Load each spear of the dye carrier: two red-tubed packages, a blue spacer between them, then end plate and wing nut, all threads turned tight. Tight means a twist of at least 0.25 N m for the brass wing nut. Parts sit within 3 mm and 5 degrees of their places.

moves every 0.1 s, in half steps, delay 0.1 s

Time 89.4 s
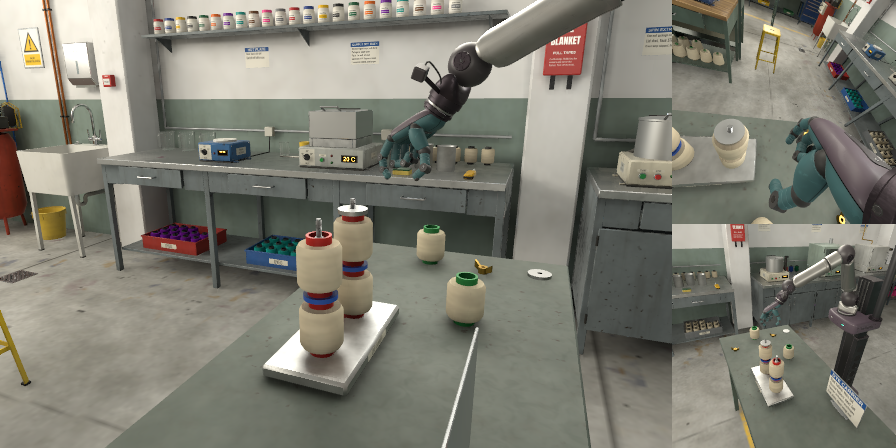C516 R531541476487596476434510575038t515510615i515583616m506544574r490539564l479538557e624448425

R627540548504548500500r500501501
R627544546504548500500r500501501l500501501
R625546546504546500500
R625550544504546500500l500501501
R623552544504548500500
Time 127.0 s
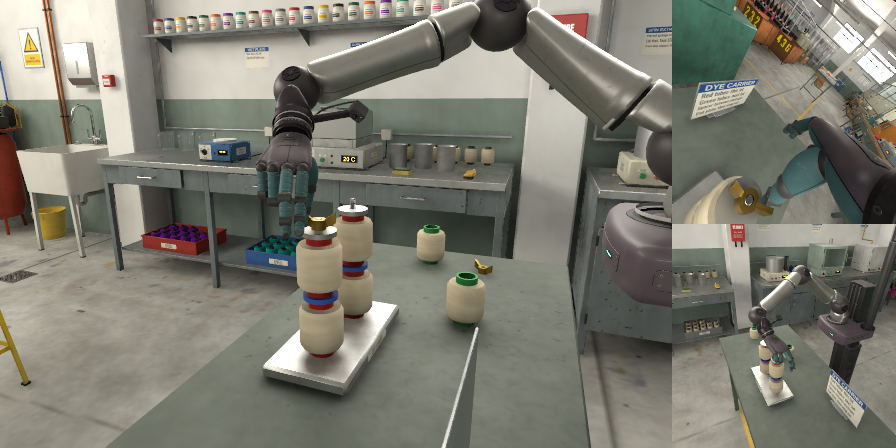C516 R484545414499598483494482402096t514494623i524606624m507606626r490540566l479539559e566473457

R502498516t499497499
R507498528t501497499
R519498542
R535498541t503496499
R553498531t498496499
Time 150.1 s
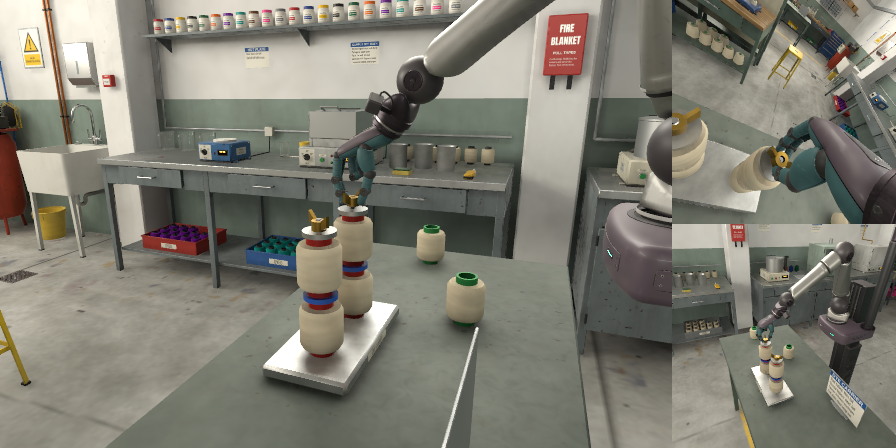C516 R506547463497600497418500557016t515531625i524562626m506561625r490543556l478542551e593443416

Rt501490499i500506499m500507499r500499502l500499501
R504498502t501479499i500519500m500520500r500498506l501497503
Rt501474500i500529500m500525501r500499505l500499504
Rt500470499i500535498m500530501r500499503l500499503
Rt500478499i500523498m500522501r500500502l501499505
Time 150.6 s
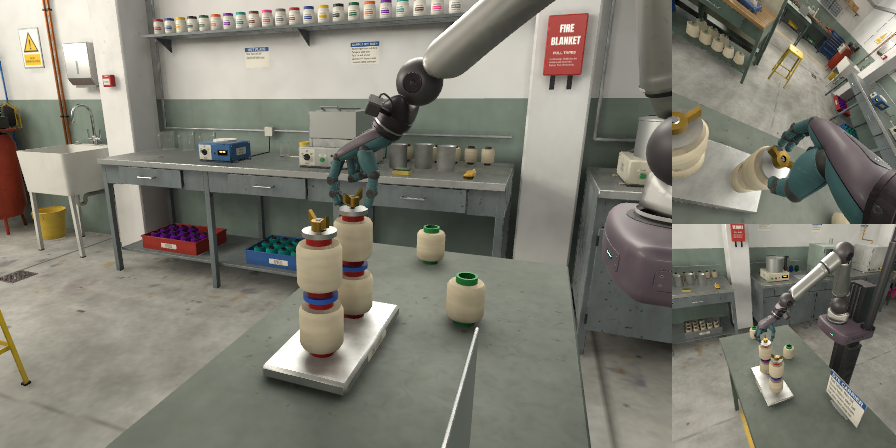C516 R506548463498600497418500557047t515515624i524577626m506576625r490541560l478540553e593443416

Rm500516499r500500502
Rr500500502l501500504
Rr500500502
Rr500500502l500500501
R498496502504502504500r500500502
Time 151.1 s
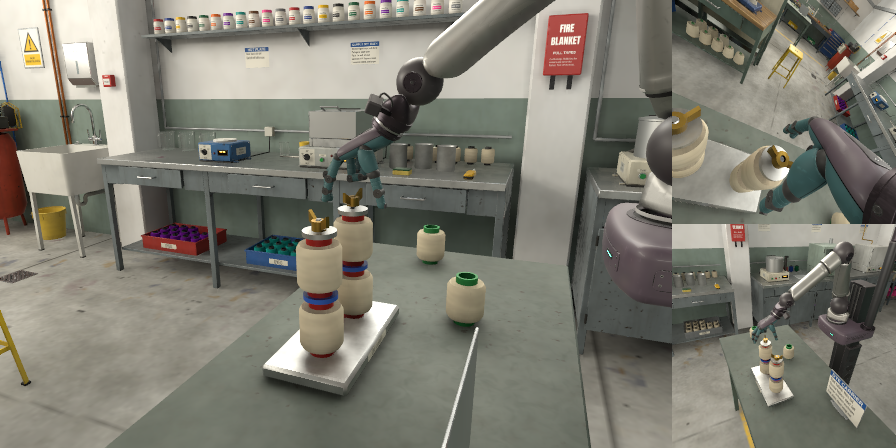C516 R506548463498600497418500557096t515488623i524606624m507606625r490541564l479539559e593443416

R488490506510506510500
R478486510516512514500
R468482511520518518500
R462486511520524516500
R458488511514528512500
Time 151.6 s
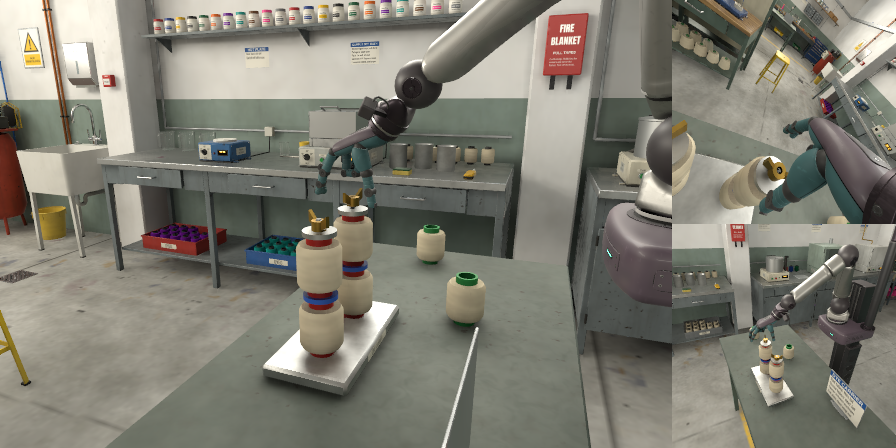C516 R503546465491600505422490561096t515488623i524606624m507606625r490541565l479539560e590445409

R454492513506526506500
R452496517502518502500
R457498529
R465500543
R479500554
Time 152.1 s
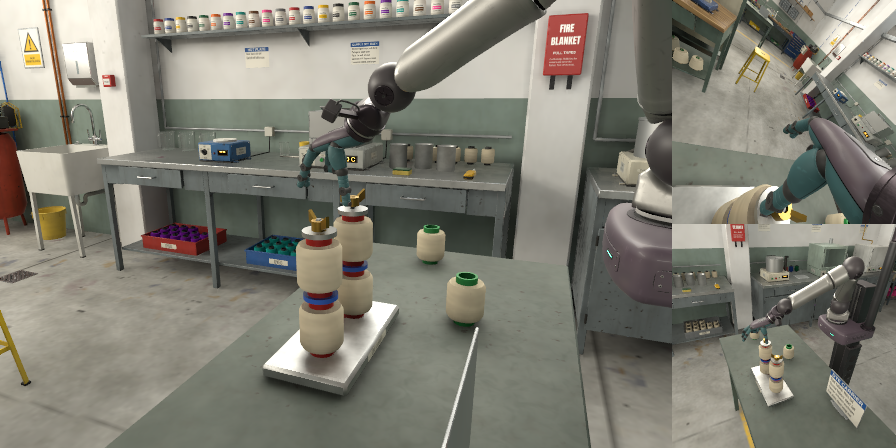C516 R492545469488599512433483572096t514486622i524606624m507606625r490541565l479539560e580455396

R499500560
R523500556
R545498545t499503501
R558498525t498504501
R564498503
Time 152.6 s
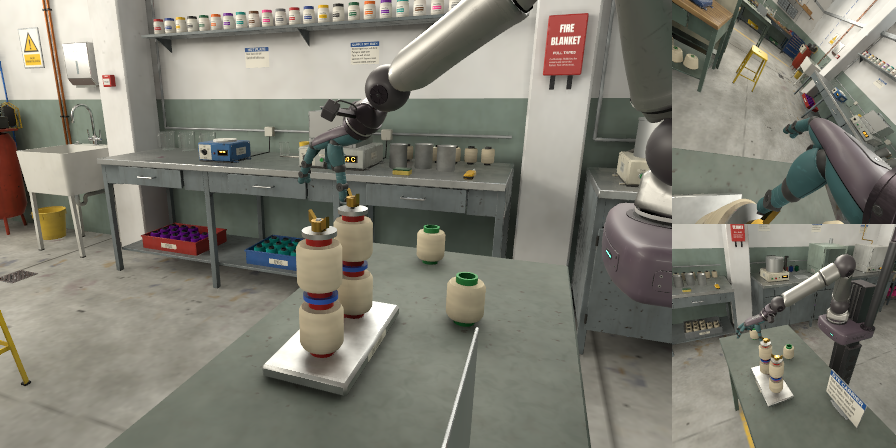C516 R494545479488599512433483572096t518488623i524606624m507606625r490541565l479539560e577454405

R560498481t495501500
R547500459t495498499
R527500445t496496498
R505500440t498494498
R483500446t500494498
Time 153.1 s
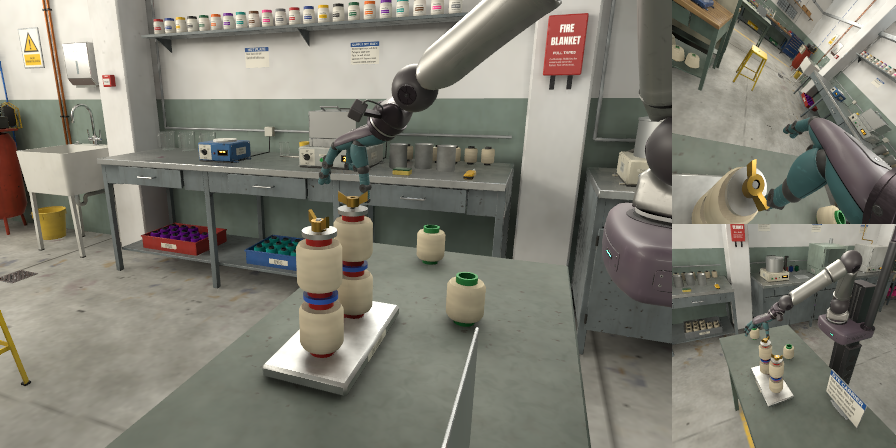C516 R503545475488598513433482572096t513493624i524606624m507606625r490541565l479539560e585450401

R461500457t500494498
R448500477
R442500497t502498499
R448500521t504501500
R461498543t504503501
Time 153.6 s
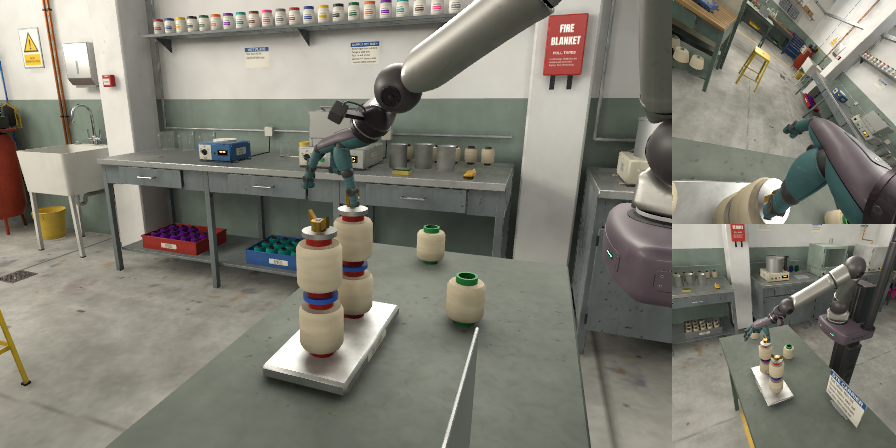C516 R494545467488599512432483572096t510485621i524606624m507606625r490541565l479539560e581454395

R479498556t507505502
R501498564t504507503
R525498558t502507502
R545498545
R558498525t497504500
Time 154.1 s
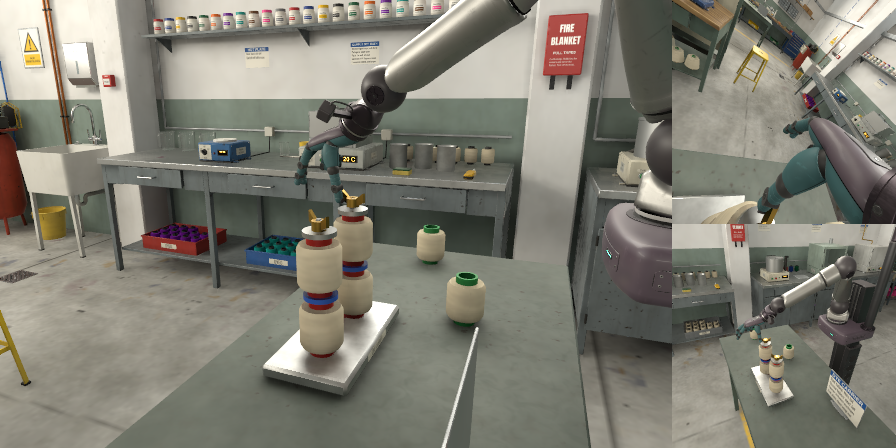C516 R491546477488599512433483572096t519488622i524606624m507606625r490541565l479539560e576455403

R564498503t493502500
R558498481
R547498459
R527500445t500497499
R505500440t503496499
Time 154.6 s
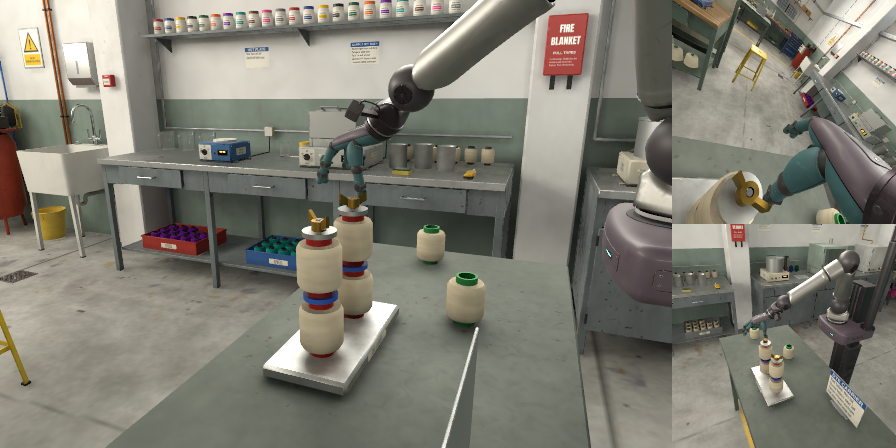C516 R503545476488598513433483572096t513495624i524606624m507606625r490541565l479539560e583450403

R481500444t499496499
R461500457t499496499
R448500475t500496499
R442500497t504497499
R446498521t504499500
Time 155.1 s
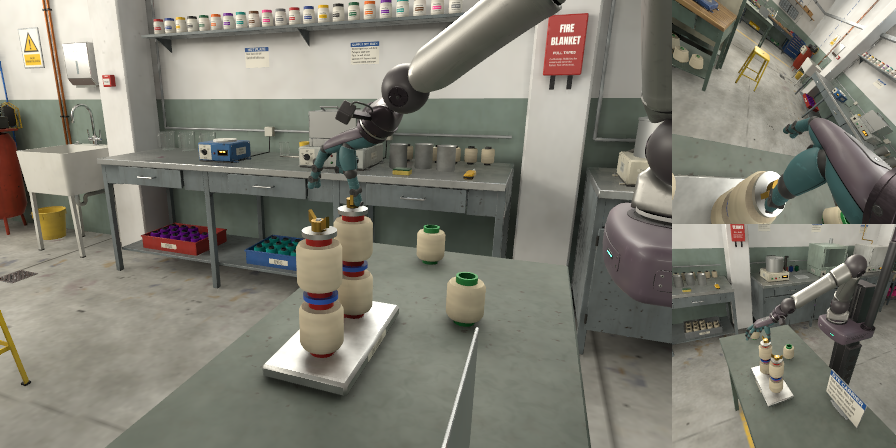C516 R498546467488599513432483572096t510491622i524606624m507606625r490541565l479539560e583453395

R459498543t501501501
R479498556t501503501
R501498562
R525498558t501505501
R545498545t500505502
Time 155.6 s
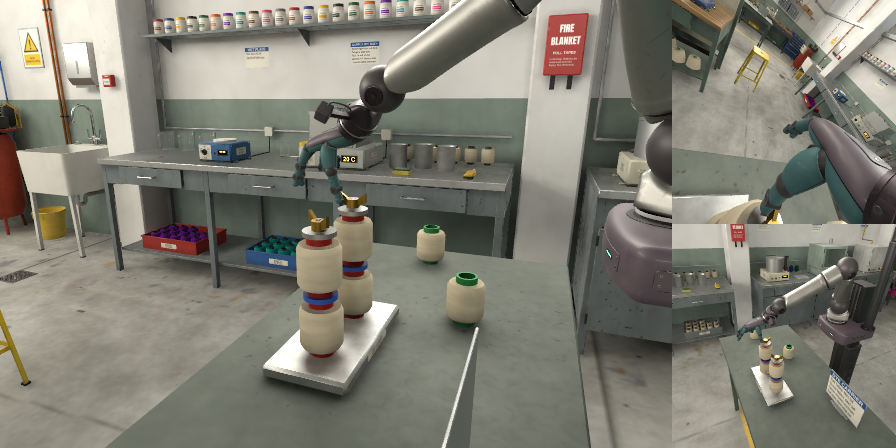C516 R490546475488599512433483572096t515488621i524606624m507606625r490541565l479539560e576456401

R554498525
R556498501t496502500
R544498489
R528500489t496498499
Rt499497499
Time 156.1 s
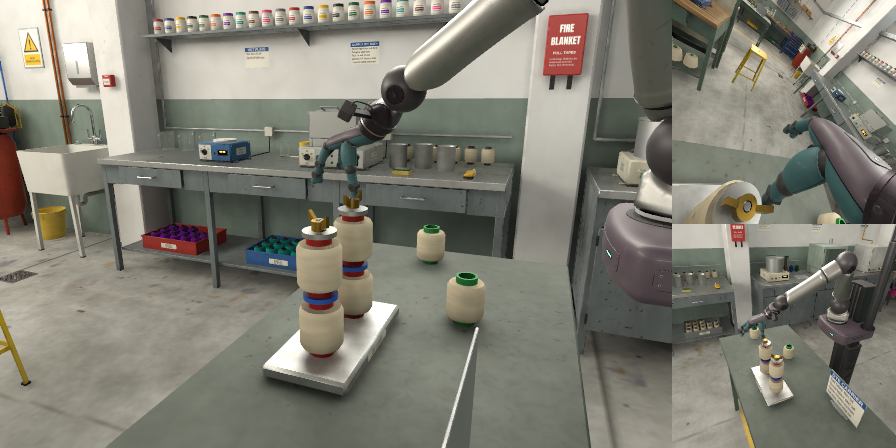C516 R500545478488598512433483572096t515495623i524606624m507606625r490541565l479539560e581451405

Rt498496499
hold
Rt502495499
Rt499496499
R508498496t500496498
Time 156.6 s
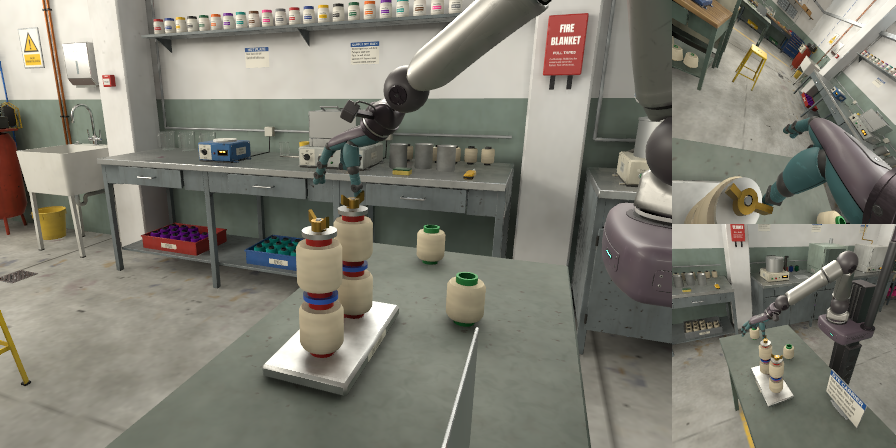C516 R500546478488599512433483572096t514494623i524606624m507606625r490541565l479539560e582450405

R516498490t502495499
R522498476t498496499
R521498460t498496499
R509498448t499497499
R489498446t499497499
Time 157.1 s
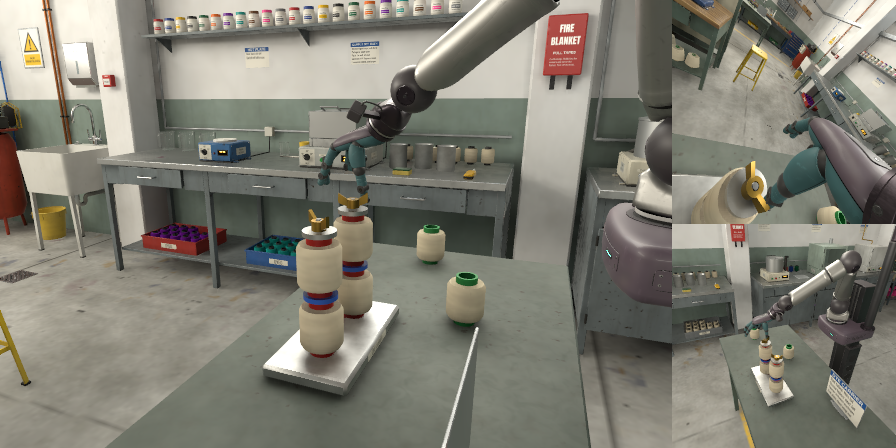C516 R503546474488598513433483572096t512493623i524606624m507606625r490541565l479539560e584450402

R467500455
R449500471t503497499
R444500493t501498499e462532487
R444498515t505498500
R457498537t506500501
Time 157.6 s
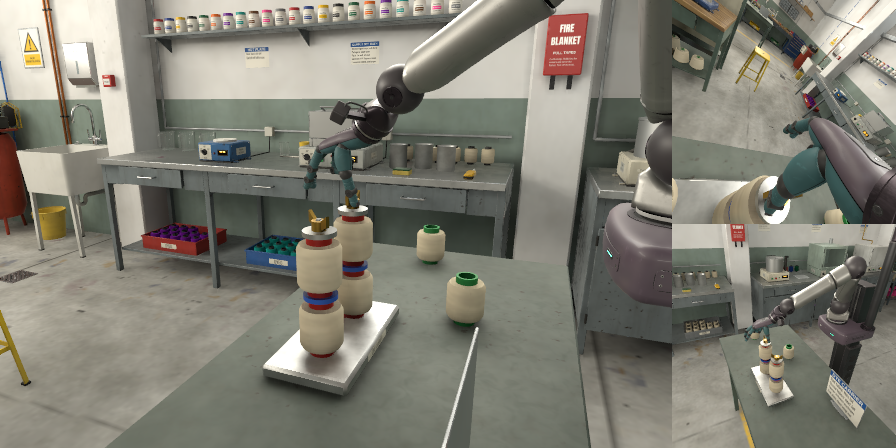C516 R495546467488599512432483572096t510489621i524606624m507606625r490541565l479539560e581454394

R473498553t502502501
R495498560t500504501
R517498560t502504501
R537496549
R555498533t500503501
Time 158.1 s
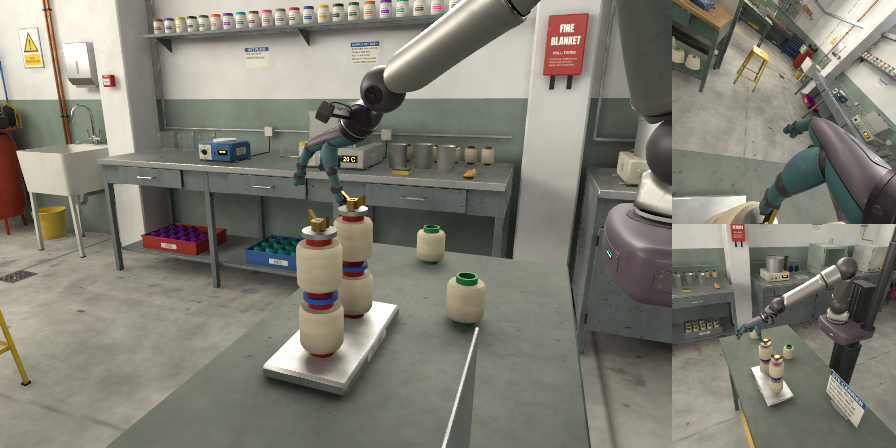C516 R490546476488599512433483572096t516488621i524606624m507606625r490541565l479539560e576456402

R562498511t494503501
R562500487
R551498467t496500500
R535498451t501498499
R513500444t498497499
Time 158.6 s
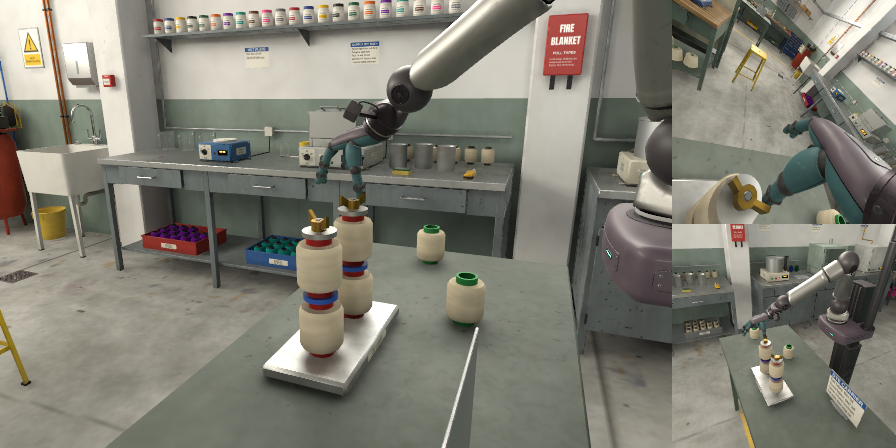C516 R501546478488598513433483572096t515494624i524606624m507606625r490541565l479539560e582450403

R489500444t498495498
R471500455t502494499
R459498471t500495499
R462498487t501496499
R466498501t502498499
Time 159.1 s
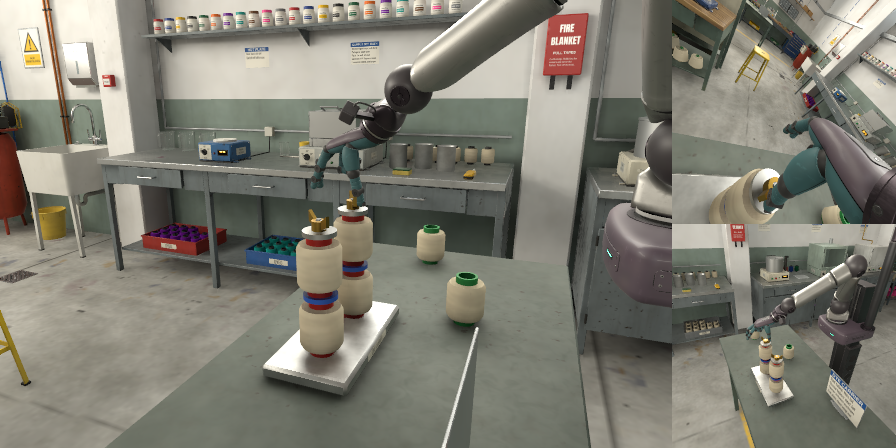C516 R498546467488599513432483572096t510490622i524606624m507606625r490541565l479539560e583453394

R478498506
Rt503502501
R496498502t503503502
Rt504504502
Rt507505502
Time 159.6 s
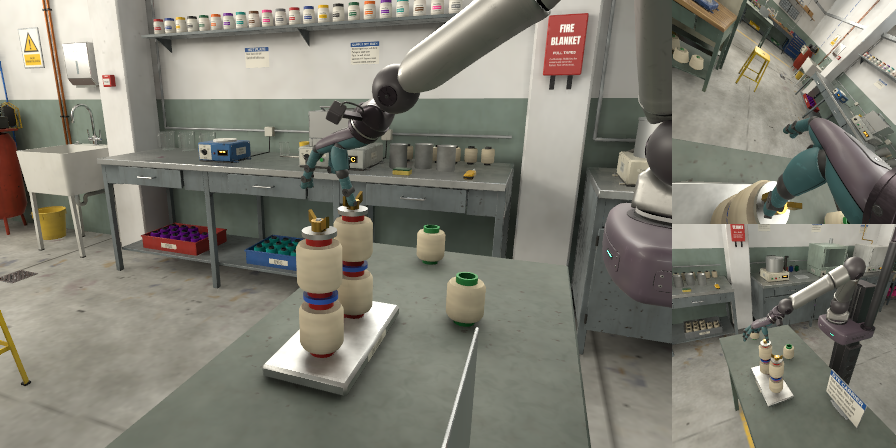C516 R494546468488599512432483572096t510487621i524606624m507606625r490541565l479539560e580455395

Rt505505502
Rt505504502
R504500506500508500500t501501502i500485501m500488500
R506500512500524500500t501499502
R508500516500538500500i500488500m500488500
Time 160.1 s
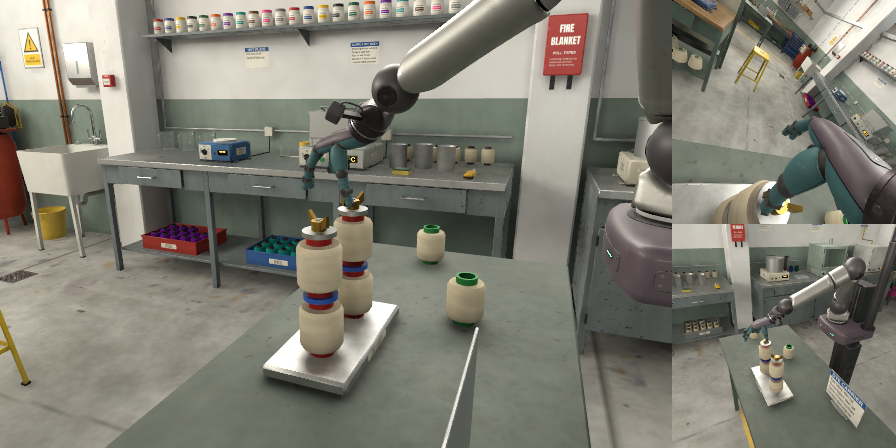C516 R494546468488599512434483573096t514487622i524596626m507600625r490541565l479539560e580455394

R510498518502546502500i500489500m500488500
R512498520502548502500i500488500m500488500
R514498520502548502500i500488500m500488500
R516498518500548500500i500489500m500488500
R516498516500548500500i500495500m500490500
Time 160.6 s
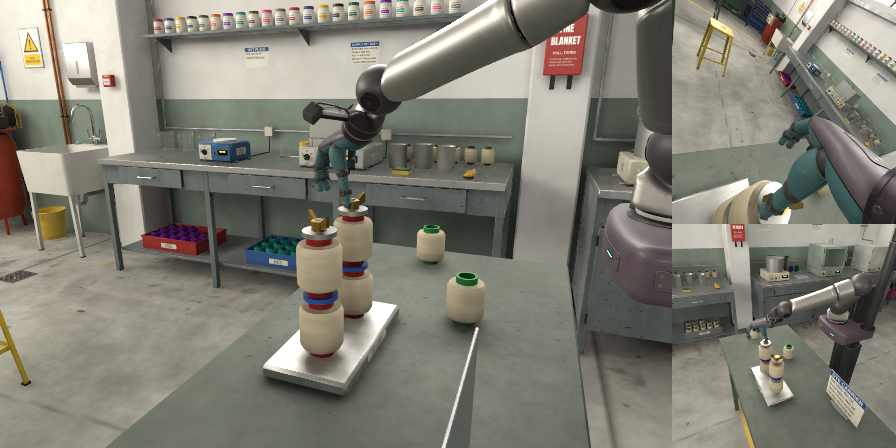C516 R497546471493598516461483590080t514484622i524578625m506581625r490541565l479539560e573469381

R518498516500548500500i500496500m500495500
R518498516502548500500t502512504m500500499
R520498516502546500500t502521505i499494499m500497499r500500499l500500498
R518498516500544500500t502531506i499490498m500492498r500500497
R518498514500536500500t502536504i499488497m499489497l501500497e474544500
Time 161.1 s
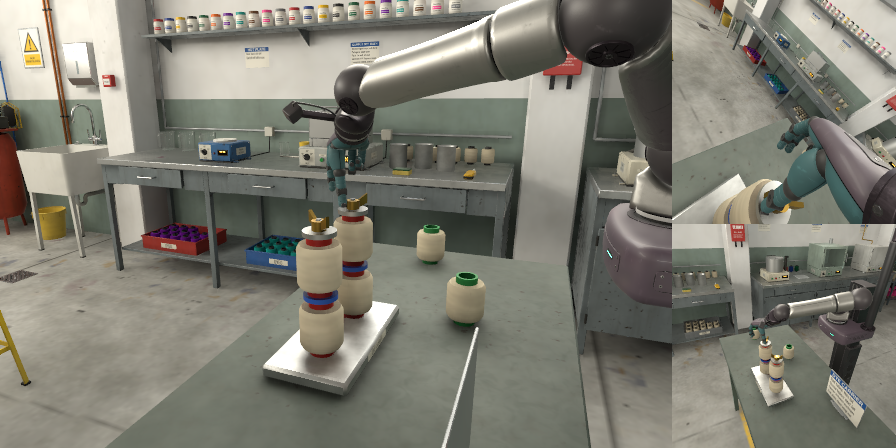C516 R500546473498598517490483598069t513489623i523571625m506574625r490541565l479539559e567482375

R514498514500526500500t502532502r500500497l501501497e480532502
R512498514502516500500t502531499i499494498m500494498r500500497
Rl500500498
Rt502528499i500498500r499500497l500500498
Rl500500498
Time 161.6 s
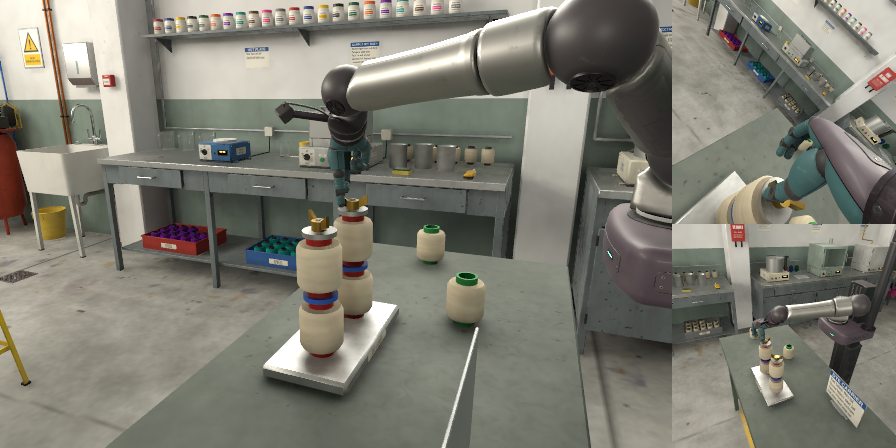C516 R501546473501599517507483598042t514502626i522557622m506561621r491541560l479540555e564488375

Rr500501497l500501498
Rl500501498
Rt502527499r500501498
Rr499501499l500501499
Rl500501499
Rr500501499
Rr500501499
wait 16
R508496506494502500500
R506496496486502500500t502519500i501509503m500509503r500500502l500499501
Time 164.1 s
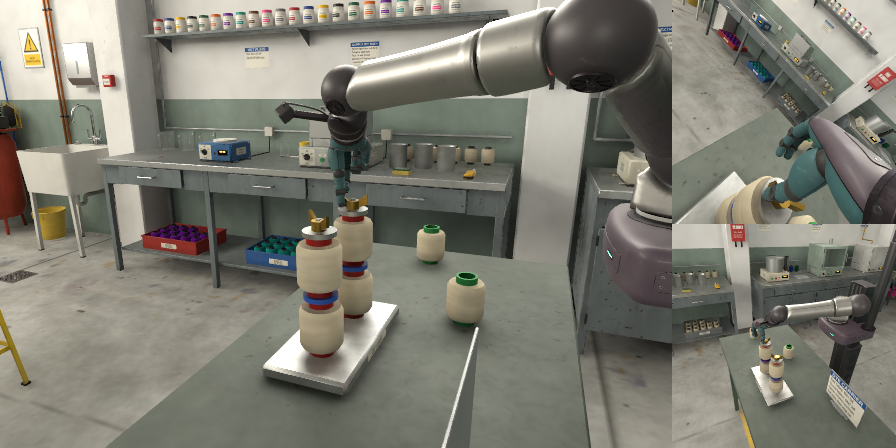C516 R501546473501599517508483598043t514501625i522557622m506561621r490543556l478542551e563488375

R506488486476502502500t501501501i501527506m500526506r500499504l501499503
R506472480470500503500t501487498i501540503m500538503r500498508l501498507
R516444478470500503500t500483497i500537498m500533501r500499505l500499505
R532424477474498502500t500485497m500521499
R558412479488500500500m500509499r500500502l500500502
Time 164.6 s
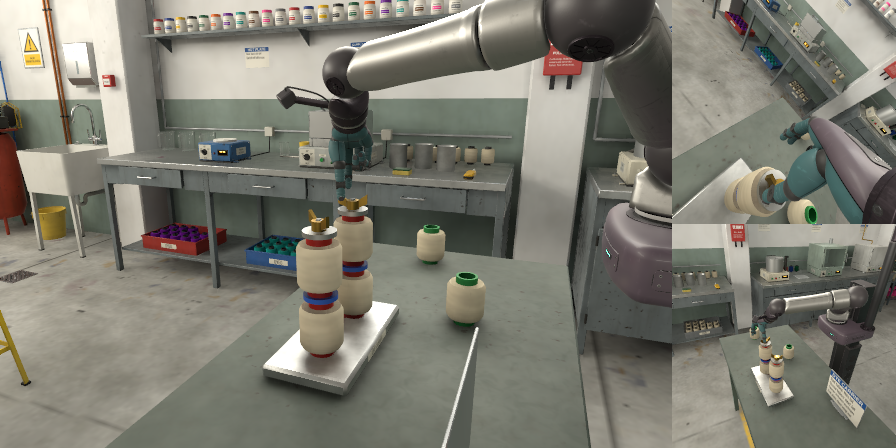C516 R502543470500600501509499600087t515495625i524597627m506598626r490541563l478540557e566479380

R580412480498500500500
R594416480504500500500r500500502
R594422482506498500500r500500502l501500501e581460458
R580438486506498500500r500499501e567472465
R558454491e549484473
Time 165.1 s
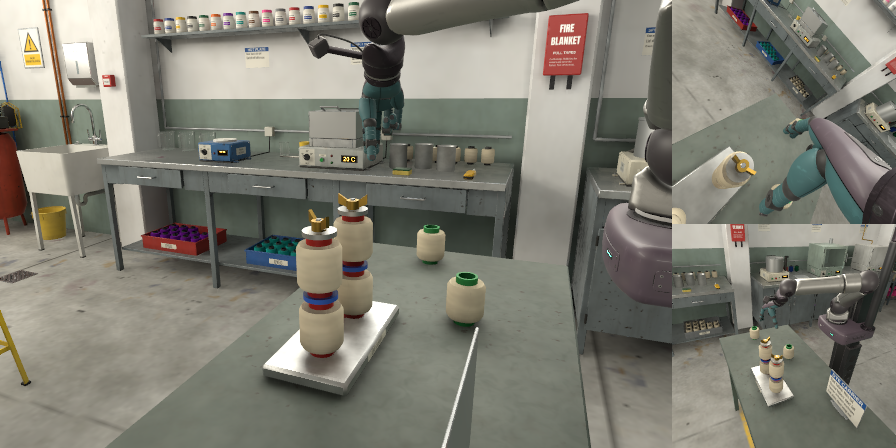C516 R517525465499600498508502600096t515487623i523605624m506607625r490541565l478539559e581465376

R534474495e528490485
R516486500502500498500e512496494
R508496500
hold
hold
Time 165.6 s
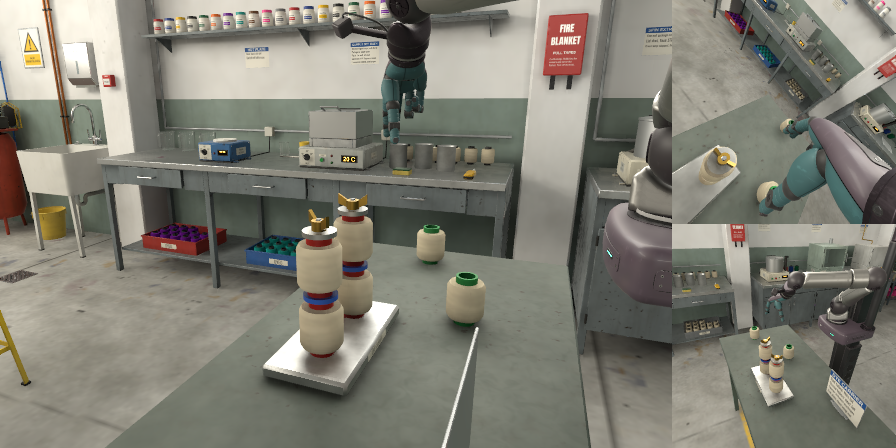C516 R524519463500600500507500600096t515487623i523605624m506607625r490540566l479539559e587463372

hold
hold
hold
hold
hold
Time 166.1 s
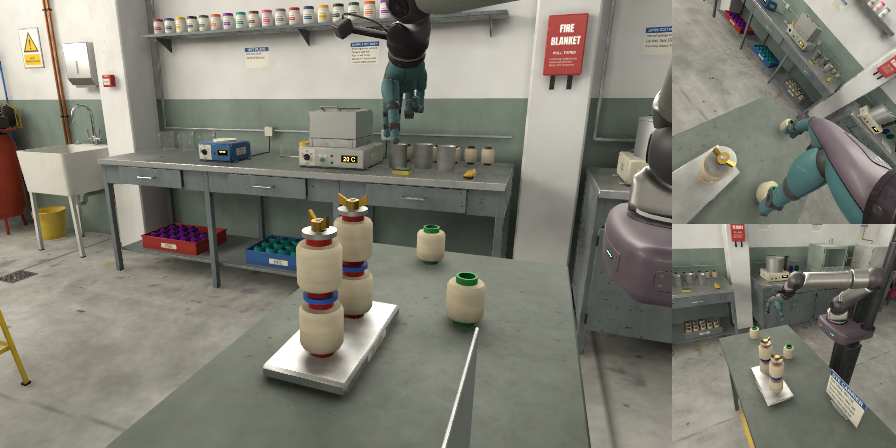C516 R524519463500600500507500600096t515487623i523605624m506607625r490540566l479539559e588463372

hold
hold
hold
hold
hold
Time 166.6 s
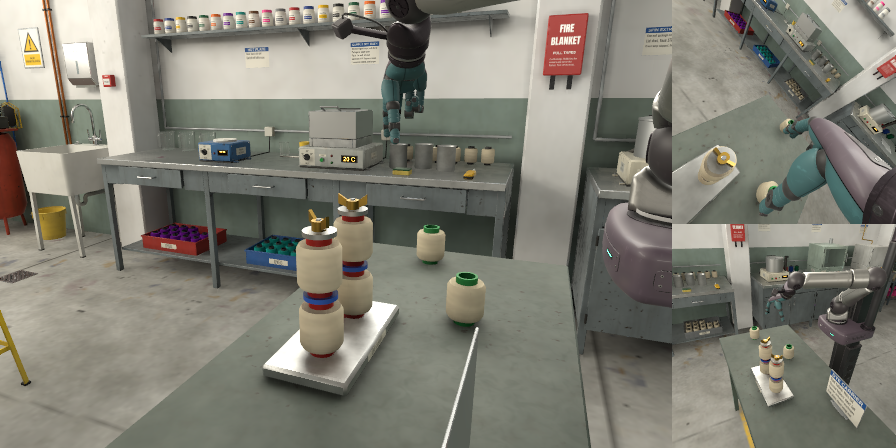C516 R524519463500600500507500600096t515487623i523605624m506607625r490540566l479539559e588463372

done
